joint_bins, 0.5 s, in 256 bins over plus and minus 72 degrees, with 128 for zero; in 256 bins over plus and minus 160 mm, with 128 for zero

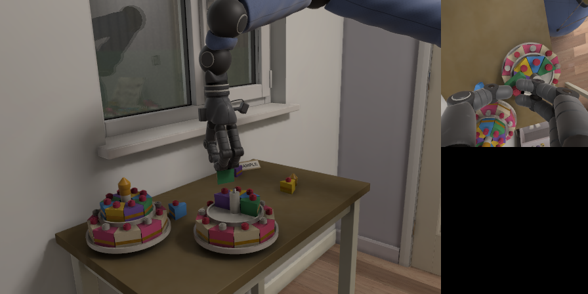R joints 115 21 -115 95 -72 23 34, 798 -43 167, -2 2 -100, -63 78 3, 4, tips 0 -15 158, 15 11 160, -15 12 160. Torso joints 592. Base. Camera 595 790 441, 23 -94 -25, -97 -23 -4

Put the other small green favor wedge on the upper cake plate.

126 121 127 123 131 128 157 0 128 128 128 128 128 128 128 128 128 128 128 128 128
